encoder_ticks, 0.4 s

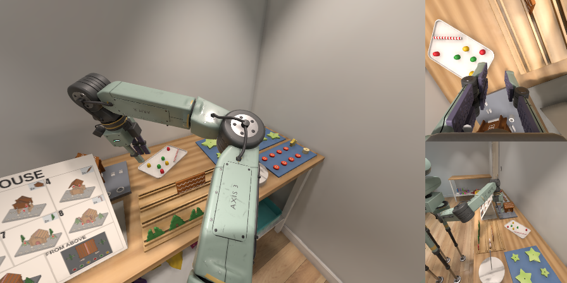R joints 46 114 -74 100 -79 105 -10, 724 29 1035, 17 -20 -96, -89 38 -24, 26. Torso joints 618. Base. Head -24 33. Camera 237 -36 1368, 76 -34 -55, -41 -91 0
2567,3340,1209,3182,1153,3246,1937,26,618,0,0,2048,1776,2429

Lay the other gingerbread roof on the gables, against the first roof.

2683,3307,1222,3298,1185,3284,1762,26,619,0,0,2048,1776,2429
